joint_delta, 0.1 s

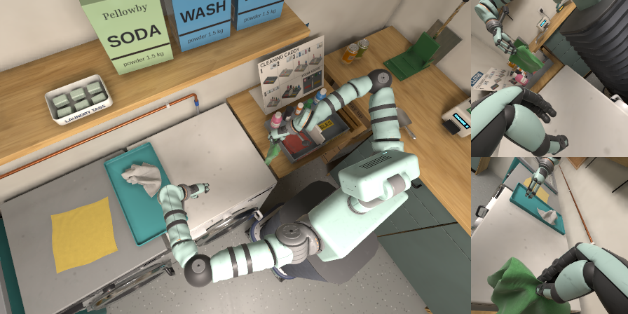R joints 109 57 -95 124 87 -47 60, 403 -16 234, 1 1 -100, 59 81 1, 0, tips 12 30 105, 18 41 105, 4 41 106. L joints 58 89 -66 90 164 -83 -68, 417 369 156, 0 -9 -100, 3 100 -9, 30, tips 13 -18 104, 18 -60 105, 3 -61 105. Torso joints 300. Base. Camera 132 453 1234, 29 -26 -92, -59 -80 4

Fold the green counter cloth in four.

R481421514430520530415501t501512496i499493497m500496498 L500500500500500500500501t500499500i499499500m500500500 B500500500
